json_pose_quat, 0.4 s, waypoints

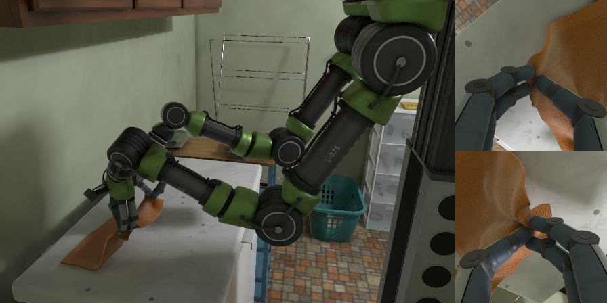R 630 17 982, 0 0 -100, -76 -66 0, 0, tips 0 -8 145, 12 7 147, -12 -1 144. L 633 206 982, 0 0 -100, 80 -61 0, 1, tips 0 12 145, 12 -5 147, -12 -6 147. Base. Camera 225 953 1496, 18 -92 -36, -98 -20 2
{"right": {"position": [0.630, 0.017, 0.982], "rotation": [0.002, -0.910, 0.415, -0.001], "gripper": 0.000, "thumb": [0.000, -0.008, 0.145], "index": [0.012, 0.007, 0.147], "middle": [-0.012, -0.001, 0.144]}, "left": {"position": [0.633, 0.206, 0.982], "rotation": [0.002, 0.896, 0.444, 0.001], "gripper": 0.001, "thumb": [0.000, 0.012, 0.145], "index": [0.012, -0.005, 0.147], "middle": [-0.012, -0.006, 0.147]}, "base": [0.000, 0.000, 0.000]}

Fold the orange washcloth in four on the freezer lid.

{"right": {"position": [0.605, -0.008, 1.002], "rotation": [-0.005, -0.909, 0.417, 0.003], "thumb": [0.000, 0.006, 0.138], "index": [0.012, -0.007, 0.141], "middle": [-0.012, -0.008, 0.140]}, "left": {"position": [0.601, 0.190, 1.007], "rotation": [-0.001, 0.884, 0.467, -0.004], "thumb": [0.000, -0.004, 0.138], "index": [0.012, 0.007, 0.140], "middle": [-0.012, 0.009, 0.140]}, "base": [0.000, 0.001, 0.000]}
